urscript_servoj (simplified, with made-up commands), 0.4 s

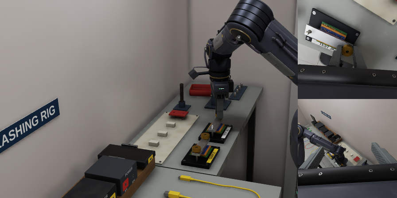R joints 40 -28 32 78 49 83 130, 327 -115 583, 59 70 -41, 77 -64 1, 110. L joints 15 40 46 110 -52 64 -98, 406 100 54, -1 0 -100, 37 -93 0, 25. Torso joints 425. Camera 69 1428 619, 38 -86 -35, -92 -39 -5
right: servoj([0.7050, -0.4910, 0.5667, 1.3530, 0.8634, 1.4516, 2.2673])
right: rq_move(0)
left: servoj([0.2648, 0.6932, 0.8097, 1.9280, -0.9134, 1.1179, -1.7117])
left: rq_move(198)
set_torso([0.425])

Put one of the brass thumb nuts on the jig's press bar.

right: servoj([0.7039, -0.4926, 0.5651, 1.3562, 0.8640, 1.4510, 2.2655])
left: servoj([0.3654, 0.7843, 0.9731, 1.9301, -1.0253, 1.2186, -2.5636])
left: rq_move(174)
